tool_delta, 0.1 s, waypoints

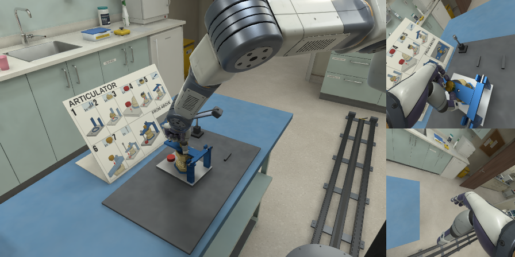R 387 93 1134, 0 100 0, -38 0 92, 96, tips 15 -12 123, 21 106 124, 4 106 125, -13 107 122, -28 104 102. L -36 530 709, 1 100 0, 23 0 -97, 19, tips 17 -23 107, 17 -71 108, 6 -43 74, -10 -40 66, -22 -39 60. Base. Camera 630, 0 54 84, 100 0 0

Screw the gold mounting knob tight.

R500499500 L499502499500500480501t501500500i500500500m500500500r500499499l500500500 B501500500
